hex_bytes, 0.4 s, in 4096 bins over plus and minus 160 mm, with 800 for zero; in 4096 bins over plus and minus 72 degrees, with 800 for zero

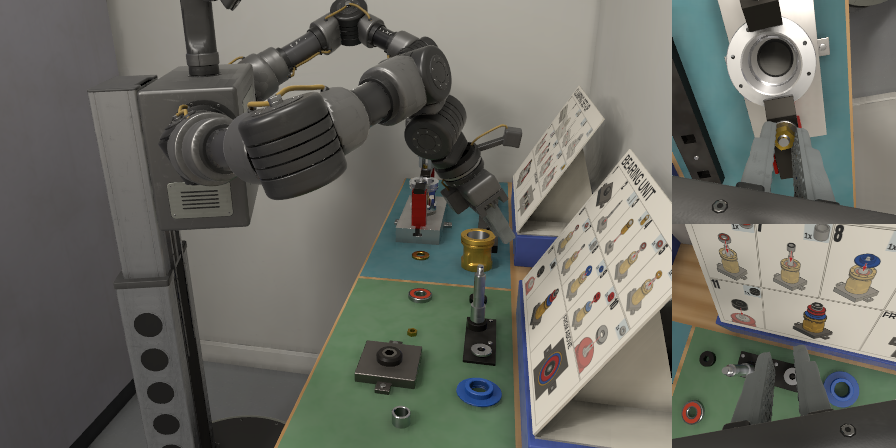R 246 364 847, 53 84 10, 19 0 -98, 19. L 227 451 1527, 0 100 0, -79 0 61, 16. Base. Camera 608, -1 37 93, 100 4 0

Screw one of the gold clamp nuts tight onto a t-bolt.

800800800800800800D4C8018078007FF800756C19800800800
